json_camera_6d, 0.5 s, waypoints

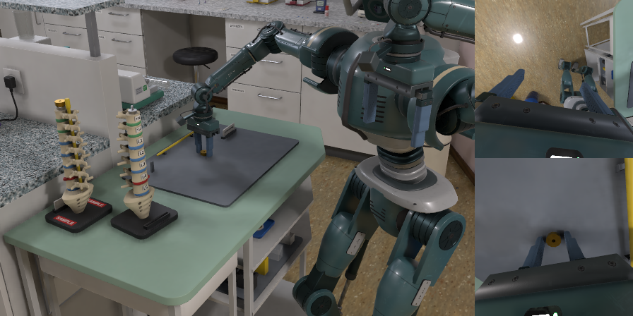R -113 -23 1909, 1 90 43, -74 -28 61, 40. L 265 -53 954, 2 90 44, -46 -38 80, 110. Base. Camera 1639, -2 -90 -44
{"right": {"position": [-0.113, -0.023, 1.909], "rotation": [-0.676, 0.327, -0.661, -0.737, -0.282, 0.614], "gripper": 0.040}, "left": {"position": [0.265, -0.053, 0.954], "rotation": [-0.889, 0.219, -0.403, -0.458, -0.382, 0.803], "gripper": 0.110}, "base": [0.000, 0.000, 0.000]}

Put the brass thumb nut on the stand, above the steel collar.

{"right": {"position": [-0.113, -0.023, 1.909], "rotation": [-0.676, 0.325, -0.662, -0.737, -0.282, 0.614], "gripper": 0.023}, "left": {"position": [0.265, -0.053, 0.954], "rotation": [-0.889, 0.219, -0.403, -0.458, -0.382, 0.803], "gripper": 0.110}, "base": [0.000, 0.000, 0.000]}
